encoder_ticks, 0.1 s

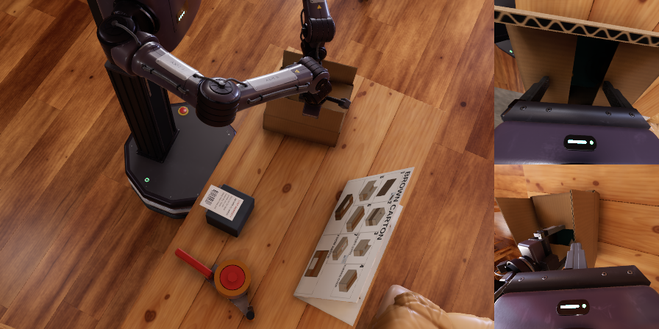R joints 94 19 -113 78 -52 18 -32, 536 -3 208, -3 34 -94, 10 -94 -34, 0. L joints 80 27 -108 86 -58 -3 66, 485 76 113, 2 -16 -99, 99 14 -1, 106. Torso joints 842. Base. Camera 665 -877 1624, -16 39 -91, 93 38 0
3114,2260,765,2941,1452,2258,1686,0,2956,2358,821,3025,1385,2009,2796,106,842,0,0,2048

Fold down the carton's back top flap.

3109,2255,761,2934,1452,2259,1685,0,2955,2364,818,3015,1396,2016,2769,106,841,0,0,2048
